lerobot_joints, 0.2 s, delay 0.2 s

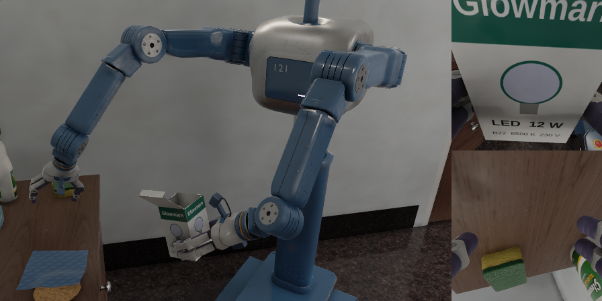R joints 103 22 61 -50 -44 55, 593 -529 62, -7 -48 -88, 79 -57 25, 90, tips 0 -54 146, 12 53 147, -12 53 147. L joints 102 -7 64 75 -62 -47, 627 -34 131, 0 -85 -53, -100 0 1, 66, tips 0 43 145, 12 -40 147, -12 -40 146. Torso joints 802. Camera 1254 378 677, -81 -43 -40, -49 87 4
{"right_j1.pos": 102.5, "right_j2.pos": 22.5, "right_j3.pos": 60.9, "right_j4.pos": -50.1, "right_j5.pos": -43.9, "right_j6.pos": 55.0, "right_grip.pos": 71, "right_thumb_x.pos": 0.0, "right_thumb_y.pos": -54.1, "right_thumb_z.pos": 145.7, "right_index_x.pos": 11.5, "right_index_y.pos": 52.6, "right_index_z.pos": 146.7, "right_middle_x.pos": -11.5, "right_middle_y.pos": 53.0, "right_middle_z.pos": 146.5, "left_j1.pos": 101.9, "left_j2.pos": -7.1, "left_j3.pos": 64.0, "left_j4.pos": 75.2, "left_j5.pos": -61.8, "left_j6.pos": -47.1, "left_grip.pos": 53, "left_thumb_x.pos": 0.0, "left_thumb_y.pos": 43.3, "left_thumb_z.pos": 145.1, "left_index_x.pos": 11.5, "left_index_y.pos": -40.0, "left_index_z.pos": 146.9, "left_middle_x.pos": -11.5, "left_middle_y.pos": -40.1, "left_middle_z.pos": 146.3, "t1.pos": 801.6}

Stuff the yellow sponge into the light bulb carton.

{"right_j1.pos": 101.0, "right_j2.pos": 25.8, "right_j3.pos": 56.9, "right_j4.pos": -49.1, "right_j5.pos": -59.4, "right_j6.pos": 43.4, "right_grip.pos": 71, "right_thumb_x.pos": 0.0, "right_thumb_y.pos": -53.8, "right_thumb_z.pos": 145.7, "right_index_x.pos": 11.5, "right_index_y.pos": 52.9, "right_index_z.pos": 146.7, "right_middle_x.pos": -11.5, "right_middle_y.pos": 53.2, "right_middle_z.pos": 146.5, "left_j1.pos": 101.8, "left_j2.pos": -7.1, "left_j3.pos": 63.9, "left_j4.pos": 75.1, "left_j5.pos": -61.9, "left_j6.pos": -47.1, "left_grip.pos": 41, "left_thumb_x.pos": 0.0, "left_thumb_y.pos": 37.7, "left_thumb_z.pos": 145.1, "left_index_x.pos": 11.5, "left_index_y.pos": -34.3, "left_index_z.pos": 145.8, "left_middle_x.pos": -11.5, "left_middle_y.pos": -34.8, "left_middle_z.pos": 145.8, "t1.pos": 801.6}
